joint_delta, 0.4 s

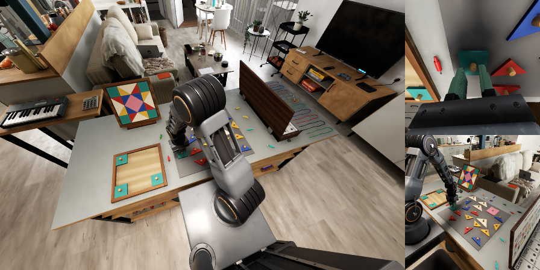R joints -20 32 122 1 26 9, 415 129 54, 0 1 -100, 17 -99 -1, 26. Torso joints 518. Base. Camera 10 142 736, 55 -20 -81, -34 -94 0

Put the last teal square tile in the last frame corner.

R500503500493495504500 B500500500
